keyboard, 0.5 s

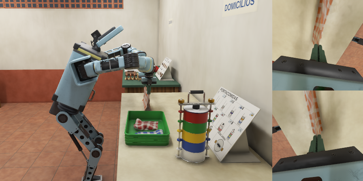R 98 440 1617, 0 100 0, 100 0 8, 2. L 77 437 1839, 0 100 0, -100 0 -8, 2. Base. Camera 580, 0 25 97, 100 0 0

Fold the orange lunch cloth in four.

R> d42 r24 w22 q12 L> a3 r24 w9 q12 z2
